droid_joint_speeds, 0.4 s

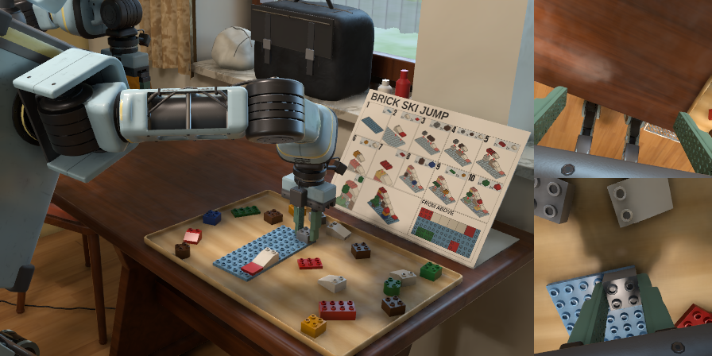R joints -45 118 47 93 97 -61 30, 500 -442 30, 0 0 -100, -7 -100 0, 30. L joints 130 19 -85 106 102 -96 87, 431 31 245, 0 0 -100, 0 -100 0, 110. Torso joints 378. Base. Camera -591 -1144 711, 74 55 -39, 60 -80 2

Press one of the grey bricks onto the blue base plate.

[0.01, -0.01, 0.00, 0.01, 0.00, 0.00, 0.00, 0.61, 0.00, 0.00, 0.00, 0.00, 0.00, 0.00, 0.00, 0.00, 0.000, 0.000, 0.000, 0.000]
